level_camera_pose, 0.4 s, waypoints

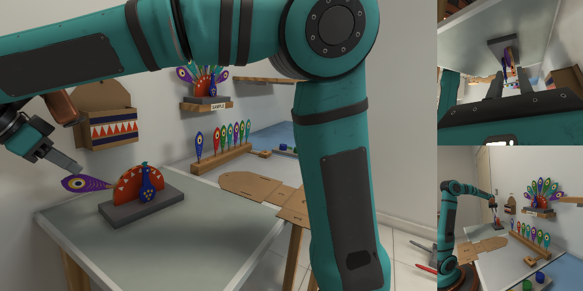R -305 198 454, 47 73 49, -72 0 69, 30. Camera 1150, 1 29 96, 100 -4 0
R424550363547573549428500569030

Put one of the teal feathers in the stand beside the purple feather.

R437540378540580544427500568030
